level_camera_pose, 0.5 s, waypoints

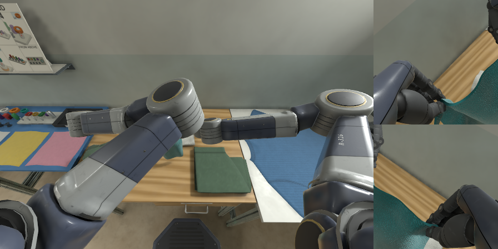R -34 474 378, -32 94 14, -24 -22 94, 0, tips 15 40 125, 22 51 126, 3 50 125, -12 47 122, -28 49 109. L -202 450 389, 18 96 22, -37 27 -89, 0, tips 16 -40 124, 22 -51 126, 2 -47 125, -13 -47 122, -28 -49 109. Base. Head 0 49. Camera 886, 0 75 66, 100 0 0
R492619345468594514476478594000t500500500i500500500m500500500r500500500l500500500 L449613347518596522463527411000t500500500i500500500m500500500r500500500l500500500 B500500500 E500500

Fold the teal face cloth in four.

R490616347480596522476474594000t504538480i496478489m502491495r500501500 L446616347520596522475526407000t504465481i497523489m503510494r500499500l500499500
